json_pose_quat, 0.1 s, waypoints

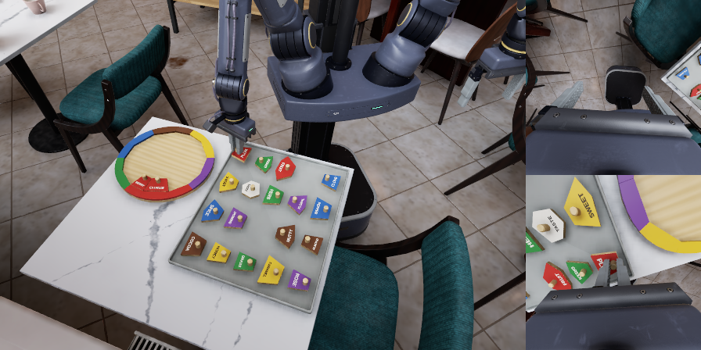R 235 -408 801, 0 0 -100, -77 -64 0, 11. L 418 171 1025, 0 0 -100, 0 -100 0, 110. Base. Camera 944 -489 1532, -62 14 -77, 22 98 0
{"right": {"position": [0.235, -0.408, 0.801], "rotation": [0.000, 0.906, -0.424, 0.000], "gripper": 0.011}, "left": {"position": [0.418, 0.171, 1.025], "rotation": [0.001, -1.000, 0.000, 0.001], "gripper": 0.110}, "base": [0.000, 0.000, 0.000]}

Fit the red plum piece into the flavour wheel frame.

{"right": {"position": [0.243, -0.438, 0.821], "rotation": [0.000, 0.882, -0.470, 0.000], "gripper": 0.007}, "left": {"rotation": [0.001, -1.000, 0.000, 0.000]}}
